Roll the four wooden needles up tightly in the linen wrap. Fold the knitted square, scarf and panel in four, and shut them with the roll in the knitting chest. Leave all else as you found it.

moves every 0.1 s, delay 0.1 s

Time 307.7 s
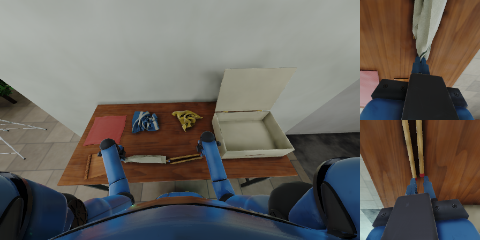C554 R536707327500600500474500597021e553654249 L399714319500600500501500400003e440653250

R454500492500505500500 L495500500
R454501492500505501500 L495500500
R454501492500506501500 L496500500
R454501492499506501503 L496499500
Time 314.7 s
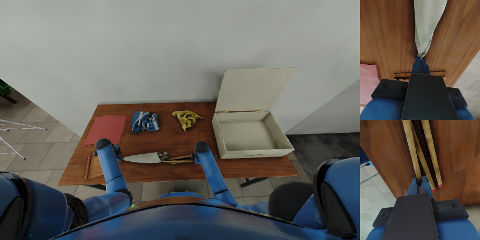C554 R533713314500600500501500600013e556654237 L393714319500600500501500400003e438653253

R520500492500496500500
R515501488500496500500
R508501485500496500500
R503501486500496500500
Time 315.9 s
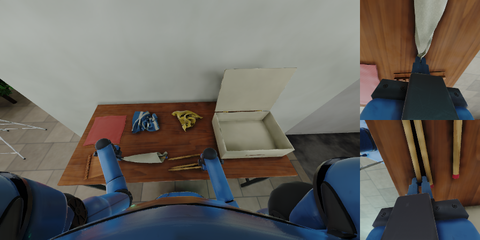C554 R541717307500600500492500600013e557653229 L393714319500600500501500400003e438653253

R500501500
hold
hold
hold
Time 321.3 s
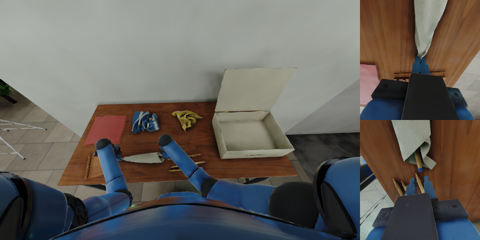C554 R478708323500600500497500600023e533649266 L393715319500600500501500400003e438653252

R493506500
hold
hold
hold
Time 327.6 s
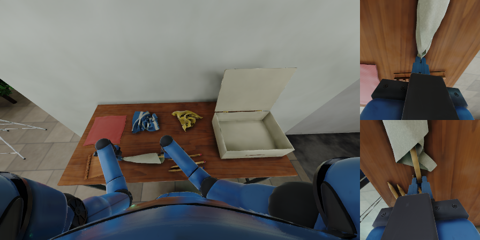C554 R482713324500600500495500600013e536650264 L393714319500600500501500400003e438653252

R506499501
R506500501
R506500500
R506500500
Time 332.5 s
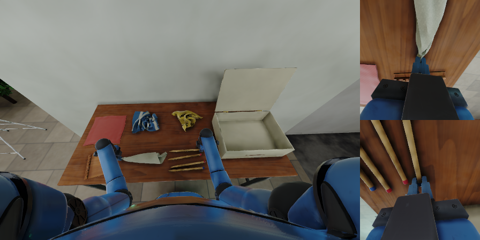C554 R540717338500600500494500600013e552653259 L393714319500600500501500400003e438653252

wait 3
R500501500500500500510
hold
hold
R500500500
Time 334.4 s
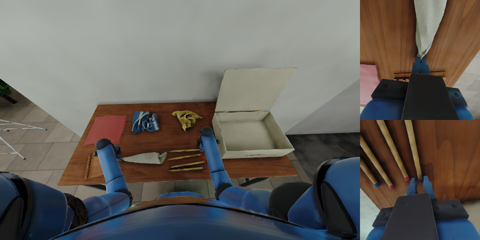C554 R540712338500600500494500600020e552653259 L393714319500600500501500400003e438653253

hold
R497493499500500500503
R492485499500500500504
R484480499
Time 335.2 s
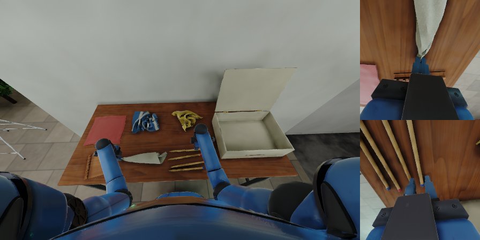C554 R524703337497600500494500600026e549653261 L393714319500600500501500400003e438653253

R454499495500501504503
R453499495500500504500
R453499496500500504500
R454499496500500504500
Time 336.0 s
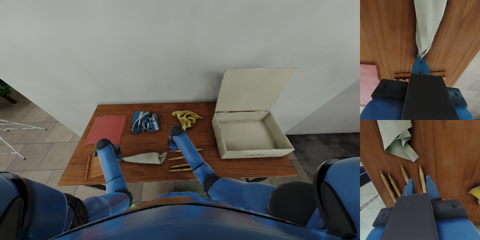C554 R483702333486599499495500600032e537649269 L393714319500600500501500400003e438653252

R455499496500501504503
R458499496500500504500
R463499497500500504500
R471499498
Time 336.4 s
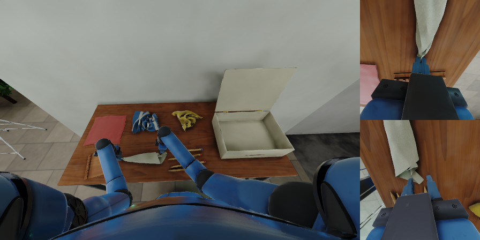C554 R464702332481598499495500600035e529646273 L393714319500600500501500400003e438653253

R480499498500500502500
R489499499
hold
hold
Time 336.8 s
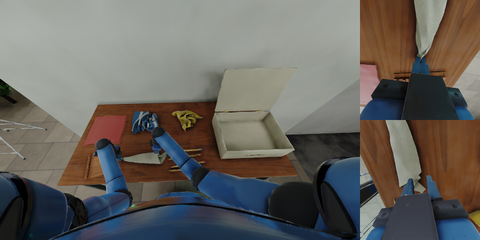C554 R459702331479598499495500600035e526644274 L393715319500600500501500400003e438653253

hold
hold
R502501500500503499500
R503502500499506499500
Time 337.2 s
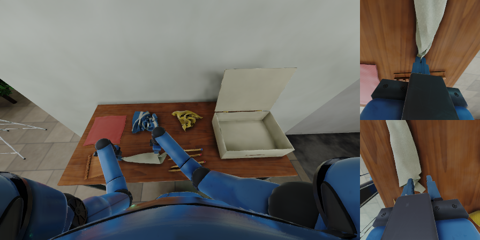C554 R459702331479598499496500600035e526644274 L393714319500600500501500400003e438653253

R505503499499510498500
R507504499499513497497
R508505499499515497500
R508505500499516497500
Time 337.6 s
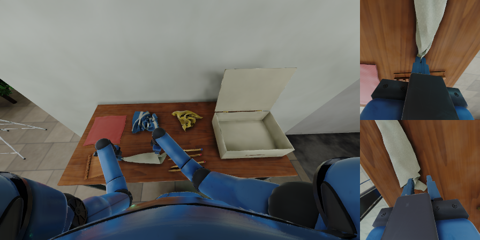C554 R462704331483599501516502599032e527645273 L393714319500600500501500400003e438653253

R509505500498516496500
R509505499498517496500
R509505499498517496500
R509506499498517496500
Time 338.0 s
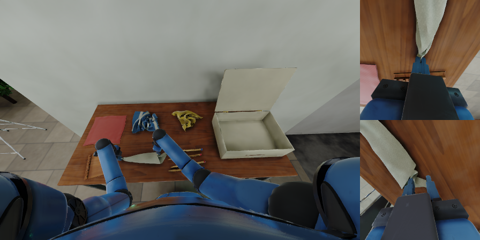C554 R466706331489599502541503591032e527645272 L393714319500600500501500400003e438653253

R509506499499517496497
R509505499499517496500
R509505499498517496500
R508505499498516497500
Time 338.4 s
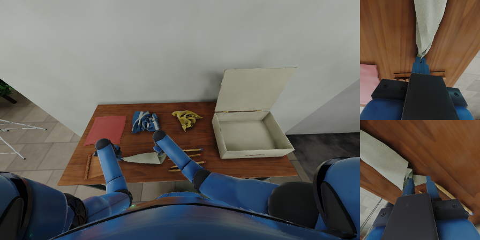C554 R469709331496600501563502577029e527645272 L393714319500600500501500400003e438653253

R508507499499515497500
R507509498499513497500
R504512499499508498500
R502513500
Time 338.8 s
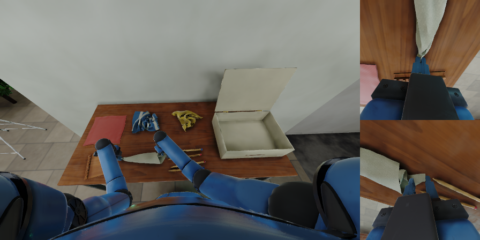C554 R472713330500600500576500564029e527645273 L393714319500600500501500400003e438653253

R501511500500501500500
R500508500
R499505500
R500503500
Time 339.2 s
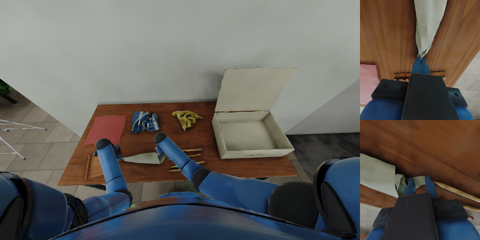C554 R472717330500600500577500564029e527645273 L393714319500600500501500400003e438653252

R500502500500500500497
hold
hold
R500501500500500500496
R500501500500500500509
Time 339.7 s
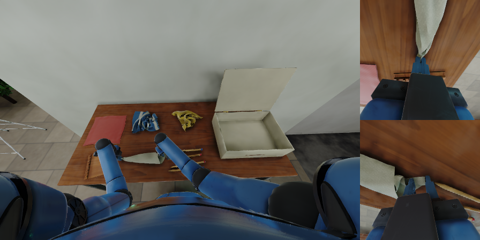C554 R472718330500600500577500564025e526645273 L393714319500600500501500400003e438653253

hold
hold
hold
hold
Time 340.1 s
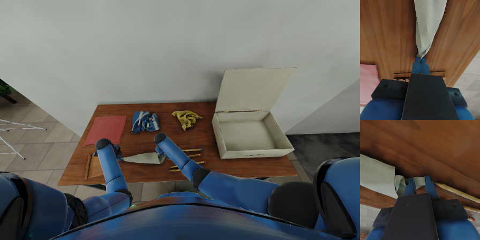C554 R472718330500600500577500564028e526645273 L393714319500600500501500400003e437653253

R500502499
hold
hold
hold
R500502500500500500495
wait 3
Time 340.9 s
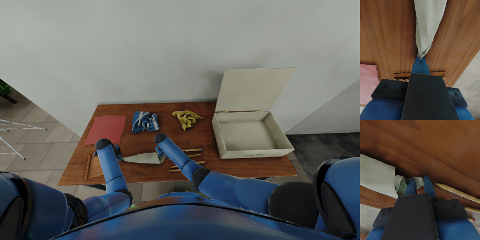C554 R472718330499600500577501564023e526645274 L393714319500600500501500400003e437653253

R501502499500500499496
R500502499
R499502499500500500496
R499502498
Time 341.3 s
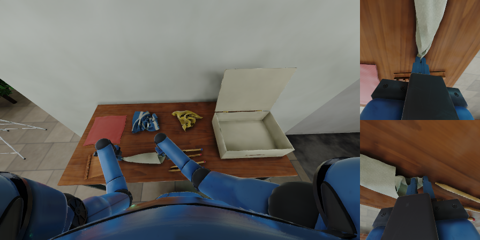C554 R472718330500600500577501564015e526645273 L393714319500600500501500400003e438653253

R499502498500500499496
R499502498
R499502498500500500497
R498502497
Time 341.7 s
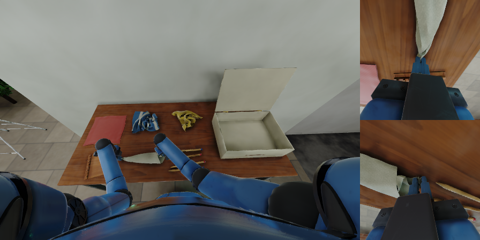C554 R471718330500600500577500564008e526645273 L393714319500600500501500400003e438653253

R498502497500500500497
hold
R499502498
R498502498
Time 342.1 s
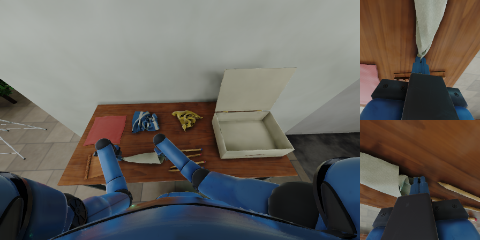C554 R470718329500600500577500564005e526645273 L393714319500600500501500400003e437653253

R498502498
R499502498500500500490
R499502498
hold
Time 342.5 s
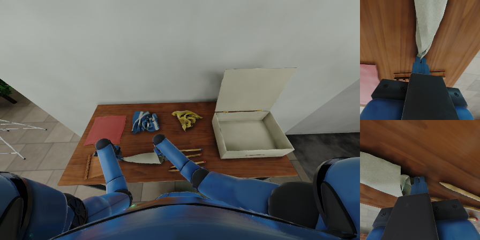C554 R470718328500600500577500564002e525645273 L393714319500600500501500400003e437653253

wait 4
L500500500500500500519
hold
hold
hold
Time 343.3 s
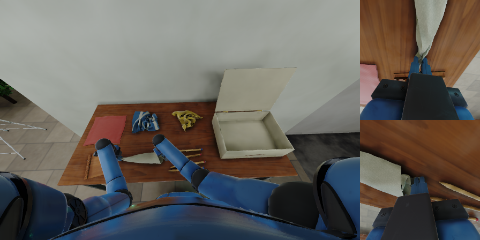C554 R469718328500600500577500564002e525645273 L393714319500600500501500400022e437653253

hold
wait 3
L499496500500500500504
L498488500
L496479500501499500510
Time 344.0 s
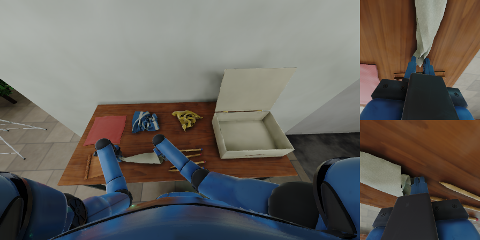C554 R469718328500600500577500564002e525645273 L393714319500600500501500400022e437653253

L495471501502496499500
L495469502504491498505
L496470502506487498500
L497473502506485498504
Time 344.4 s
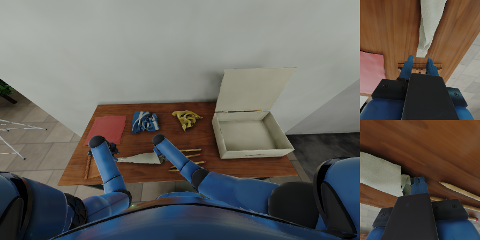C554 R469718328500600500577500564002e525645273 L391701320501600505511505401037e437653252

L497475502506485498500
L498476503507485498504
L498476503507485498500
L497477502507485498504
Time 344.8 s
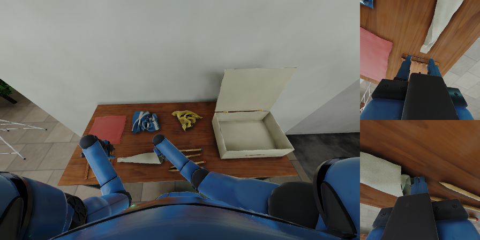C554 R469718328500600500577500564002e525645273 L390689321501599516534515407045e437653251

L497480502506486499500
L498483502505489499500
L499487502504492499500
L499492501502495499500
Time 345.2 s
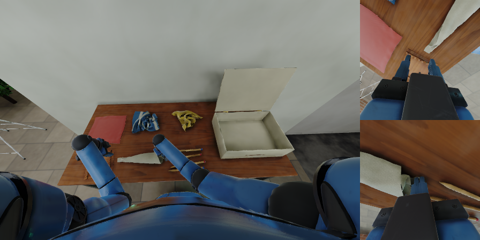C554 R469718328500600500577500564002e525645273 L389681322499597525551522417049e437653250

hold
hold
hold
hold
R501502499 B500501500
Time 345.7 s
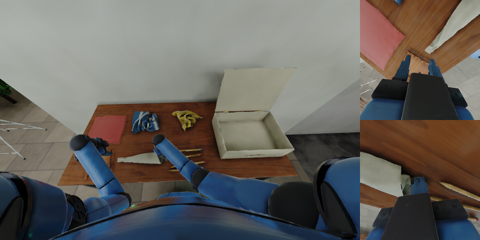C554 R469718328500600500577500564002e525645273 L389680322499597526554522418049e437653250

R503502499 B500502500
R504502499 B500503500
R504502499 B500504500
R506502499 B500505500
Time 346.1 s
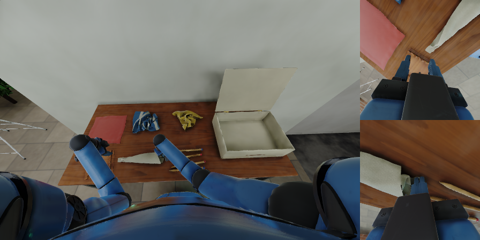C554 R471718328499600500577500564002e526645272 L389680322499597526553522418049e437653250

R507502500 B500506500
R508502500 B500507500
R509502500 B500508500
R510502500 B499509500
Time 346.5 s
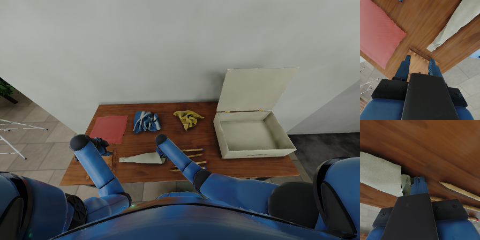C554 R474718329499600500577500564002e528646271 L389680322499597526553522418049e437653250

R511502500 B499510500
R511502500 B500510500
R512502500 B500511500
R513502500 B500512499
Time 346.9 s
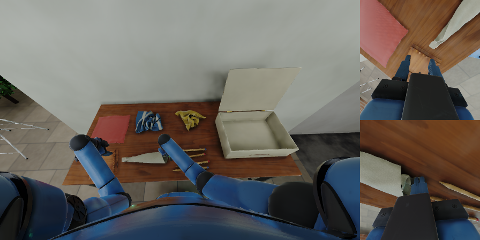C554 R478718329499600500577500564002e531648270 L389680322499597526553522418049e437653250

R514502500 B500513499
R515502500 B500513500
R515502500 B499514500
R516502500 B499514500
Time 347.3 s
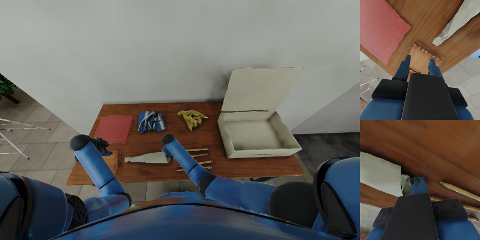C554 R484718329499600500577500564002e535649268 L389680322499597526553522418049e437653250

R517502500 B500515500
R517502500 B500515500
R517502501 B500516500
R518502501 B500516500
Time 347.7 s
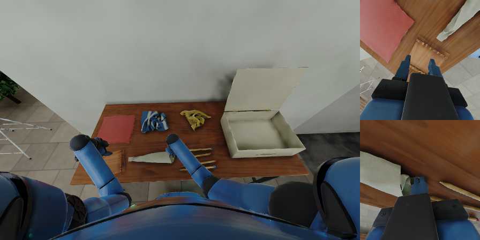C554 R491718330499600500577501564002e538650266 L389680322499597526553522418049e437653250

R518502501 B500517500
R518502501500500499500 B499517500
R519502501 B499517499
R518502500 B500517500
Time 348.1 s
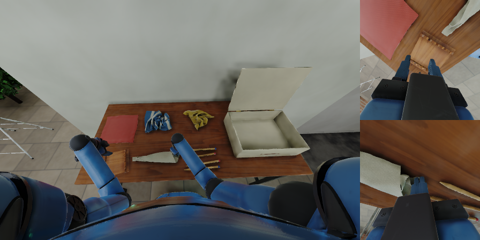C554 R499718330500600500577500564002e542651263 L389680322499597526553522418049e437653250

R519502500 B500517500
R519502501 B500517500
R518502501 B499517500
R518502500 B499517500
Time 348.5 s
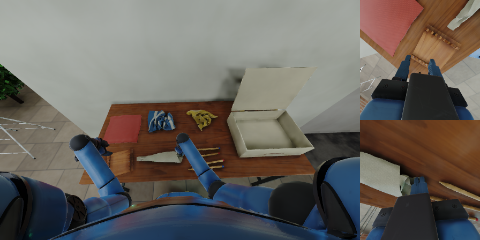C554 R506718331500600500577500564002e545652261 L389680322499597526553522418049e437653250

R518502500 B500516499
R517502500 B500516500
R517502501 B500516500
R517502501 B499516500
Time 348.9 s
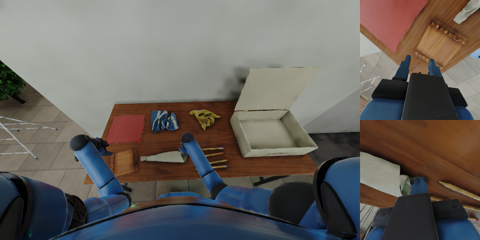C554 R513718331500600500577500564002e547653259 L389680322499597526553522418049e437653250

R516502500 B500515500
R516502500 B500514500
R515502501 B500514500
R515502501 B499514500
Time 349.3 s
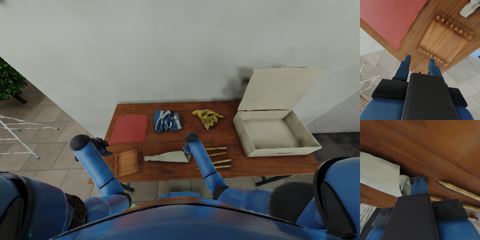C554 R520718332500600500577500564002e549653257 L389680322499597526553522418049e437653250

R514502500 B500513499
R513502500 B500512499
R513502500 B500511500
R512502500 B499510500
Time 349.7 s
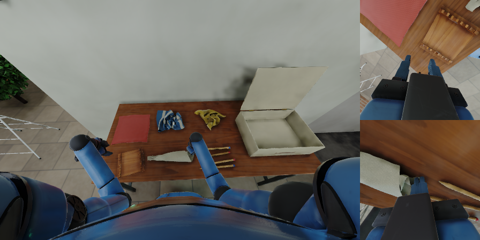C554 R525718332500600500577500564002e551653256 L389680322499597526553522418049e437653250

R511502500 B500510500
R511502500 B500509500
R509502500 B500508500
R508502500 B499507500
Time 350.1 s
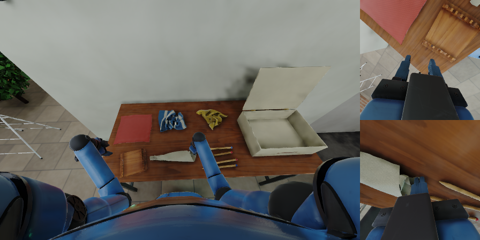C554 R529718332500600500577500564002e551654256 L389680322499597526553522418049e437653250

R508502500 B500506500
R506502499 B500505500
R505502499 B500504500
R504502500 B500503500
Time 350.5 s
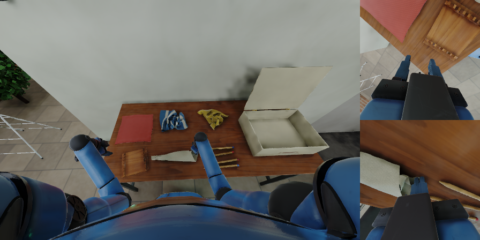C554 R532718332500600500577500564002e551654255 L389680322499597526553522418049e437653250

R503502499 B500502500
hold
R502502499
hold
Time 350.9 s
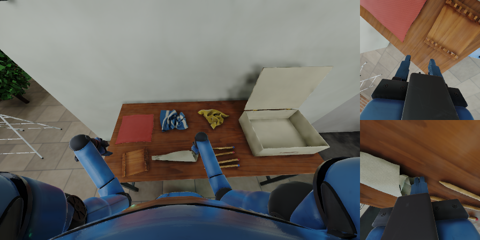C554 R532718333500600500577500564002e552654255 L389680322499597526553522418049e437653250

hold
hold
R499494501501500500500 L504499501500500499500
R497486502503500500500 L508499501501499498503
R495478503505500500500 L511499501501498496500
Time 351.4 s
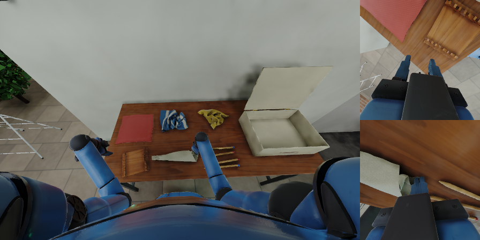C554 R532716333500600502577499564002e552654254 L390679322500597526554522419049e438653250

R493473504507500500500 L514498501502498495500
R491468505508500500500 L517497502502498494500
R489466506509500500500 L519497503502498494500
R487465508510500501500 L520497503503498494500
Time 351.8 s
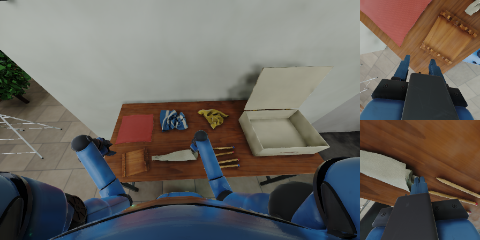C554 R528703335500599513577492563002e552654251 L397679323507596528558519421052e439654249

R486465510511500501500 L520498502503498493500
R486465511511500500500 L520498502502498493500
R485466511512500500500 L520497503502498493503
R484466511512499501500 L520497503502498493500
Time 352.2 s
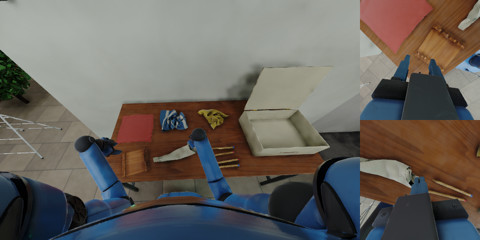C554 R522688339499596529577482561002e551654251 L406677324515593532562516424052e441654246

R484465511512499501500 L519497503502497494500
R485465511512500501500 L519497502503497494500
R485465510512500500500 L520497502503498493504
R485465510512500500500 L520497503502498493500
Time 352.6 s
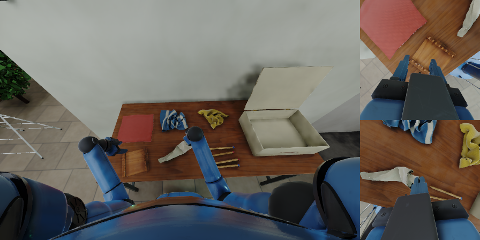C554 R515672344498589546577473557002e550654253 L414676325522590537567513427056e444654243

R485465510512500501500 L519497503502498494500
R486464510512500501500 L519497502502498494500
R488463509512500500500 L520497502503498493500
R490463507511500500500 L520497503503497493500
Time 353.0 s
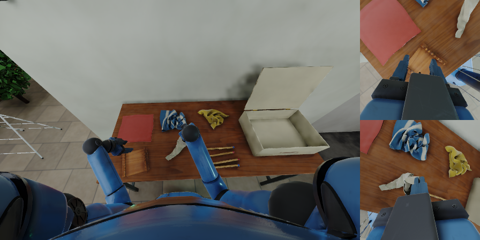C554 R509657348497579561577463552002e546653256 L423675326530587540570509429056e446654240

R492462506511500501500 L520497503502497493503
R494461505510500501500 L519497502502498493500
R495461504510500500500 L519496502503498494500
R495461504510500500500 L519496503503498494500
